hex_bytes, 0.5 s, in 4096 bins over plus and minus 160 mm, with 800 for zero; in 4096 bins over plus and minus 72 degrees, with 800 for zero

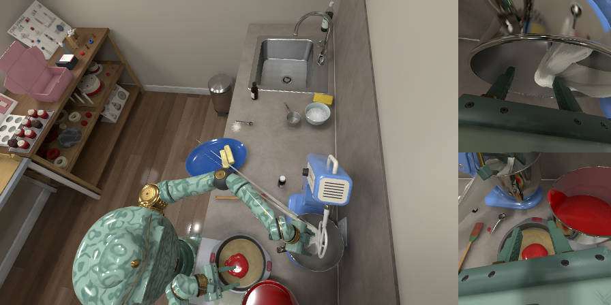R -99 994 2, 80 56 19, 23 0 -97, 46. L 198 1026 115, 61 77 -16, 29 -3 96, 67. Base. Camera 2130, -10 88 46, 99 12 0

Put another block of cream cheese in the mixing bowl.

8008008008008008009567EA80776B7FB8017FC60A8007FF802
